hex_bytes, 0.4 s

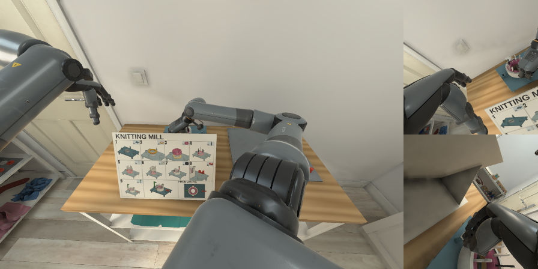R -126 502 516, -4 99 14, -97 -1 -22, 16, tips 17 28 123, 25 60 124, 6 62 125, -14 43 56. L -347 256 406, -1 100 0, 15 0 -99, 96, tips 17 13 122, 29 -106 123, 6 -107 125, -18 -107 121. Base. Head -58 42. Camera 1421, 0 67 74, 100 0 0

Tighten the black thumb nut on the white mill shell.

800808800800800800CC87D866389C80D8DE8588008F7869800800800800800800800800800000800800800800800800800800800800800800800800800800800
